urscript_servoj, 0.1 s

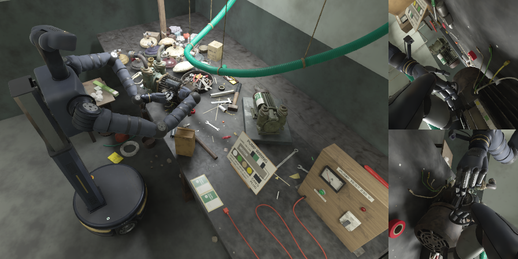R joints 58 20 -53 54 109 -58 -137, 696 -44 897, 67 45 -59, -56 83 0, 59, tips 15 11 124, 23 87 125, 7 83 125, -10 41 66, -22 39 60. L joints 73 22 -119 99 -29 -72 31, 609 47 889, 93 36 -7, -35 93 5, 12, tips 14 -28 124, 22 -59 125, 5 -51 123, -10 -43 55, -22 -42 51. Torso joints 690. Base. Camera 33 -1118 1932, 37 57 -73, 83 -55 0
servoj([1.0114, 0.3560, -0.9285, 0.9440, 1.8991, -1.0100, -2.3888]) # right
rq_move(99) # right
set_thumb([0.015, 0.011, 0.124]) # right
set_index([0.023, 0.087, 0.125]) # right
set_middle([0.007, 0.083, 0.125]) # right
set_ring([-0.010, 0.041, 0.066]) # right
set_little([-0.022, 0.039, 0.060]) # right
servoj([1.2780, 0.3900, -2.0850, 1.7299, -0.5107, -1.2479, 0.5439]) # left
rq_move(222) # left
set_thumb([0.014, -0.028, 0.124]) # left
set_index([0.022, -0.059, 0.125]) # left
set_middle([0.005, -0.051, 0.123]) # left
set_ring([-0.010, -0.043, 0.055]) # left
set_little([-0.022, -0.042, 0.051]) # left
set_torso([0.690])
set_base([0.000, 0.000, 0.0000])

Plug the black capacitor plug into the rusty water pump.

servoj([1.0077, 0.3679, -0.9232, 0.9413, 1.8987, -1.0165, -2.3969]) # right
rq_move(112) # right
set_index([0.024, 0.077, 0.125]) # right
set_ring([-0.010, 0.040, 0.065]) # right
set_little([-0.021, 0.039, 0.059]) # right
servoj([1.2762, 0.3848, -2.0867, 1.7153, -0.4993, -1.2322, 0.5449]) # left
rq_move(255) # left
set_thumb([0.015, -0.061, 0.110]) # left
set_index([0.020, -0.039, 0.117]) # left
set_middle([0.005, -0.049, 0.123]) # left
set_little([-0.021, -0.041, 0.051]) # left
set_base([0.000, 0.000, -0.0006])
